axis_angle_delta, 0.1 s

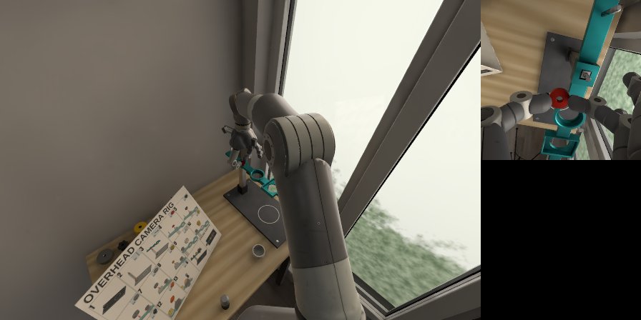R 673 196 259, 0 0 -100, 82 -57 0, 20, tips 0 -24 158, 30 94 176, 0 19 160, -30 94 176. Base. Camera 25 162 831, 76 5 -65, 7 -100 0

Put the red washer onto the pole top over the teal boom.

position: 0.0 0.0 0.1; gripper: 0.5; thumb: 0.0 0.5 -0.2; index: 0.0 0.0 0.0; middle: 0.0 -0.7 -0.3; ring: 0.0 0.0 0.0
base: 3.8 0.0 0.0
